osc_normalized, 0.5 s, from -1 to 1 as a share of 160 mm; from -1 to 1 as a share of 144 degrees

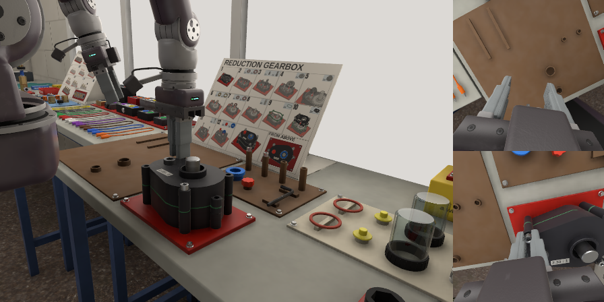R 362 -110 978, 0 -1 -100, 1 -100 1, 12. L 373 192 1047, 25 -17 -95, -59 -80 -1, 57. Base. Camera 13 -607 1168, 66 69 -30, 73 -69 3

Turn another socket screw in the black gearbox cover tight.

[0.000, 0.003, -0.001, 0.003, -0.001, -0.417, 1.00, 0.001, 0.002, -0.001, 0.000, 0.000, 0.000, -0.21, 0.000, 0.000, 0.000]
